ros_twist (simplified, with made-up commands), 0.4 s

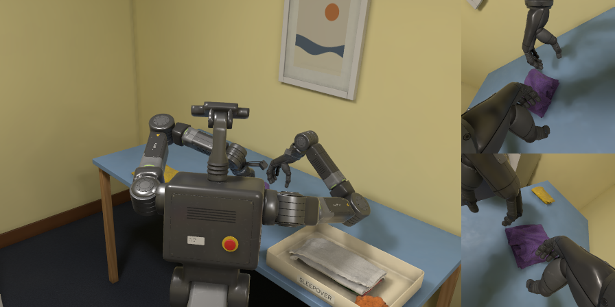R 470 -196 921, -6 -5 -100, 52 85 -7, 54, tips 15 12 124, 21 81 125, 4 81 125, -12 82 122, -28 84 110. L 363 -76 918, 0 -3 -100, -97 24 -1, 54, tips 15 -13 125, 21 -81 125, 4 -81 125, -13 -82 122, -28 -84 109. Base. Camera -1118 -166 1721, 91 10 -40, 12 -99 3

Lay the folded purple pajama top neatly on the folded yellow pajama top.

right_twist: {linear: {x: 0.082, y: 0.123, z: -0.012}, angular: {x: 0.00, y: -0.01, z: 0.19}}
right_gripper: {position: 0.054}
right_thumb: {thumb_x: 0.000, thumb_y: 0.000, thumb_z: 0.000}
right_index: {index_x: 0.000, index_y: 0.000, index_z: 0.000}
right_middle: {middle_x: 0.000, middle_y: 0.000, middle_z: 0.000}
right_ring: {ring_x: 0.000, ring_y: 0.000, ring_z: 0.000}
right_little: {little_x: 0.000, little_y: 0.000, little_z: 0.000}
left_twist: {linear: {x: 0.061, y: 0.031, z: -0.016}, angular: {x: -0.02, y: -0.11, z: -0.03}}
left_gripper: {position: 0.054}
left_thumb: {thumb_x: 0.000, thumb_y: 0.000, thumb_z: 0.000}
left_index: {index_x: 0.000, index_y: 0.000, index_z: 0.000}
left_middle: {middle_x: 0.000, middle_y: 0.000, middle_z: 0.000}
left_ring: {ring_x: 0.000, ring_y: 0.000, ring_z: 0.000}
left_little: {little_x: 0.000, little_y: 0.000, little_z: 0.000}
cmd_vel: {linear: {x: 0.000, y: 0.000}, angular: {z: 0.000}}
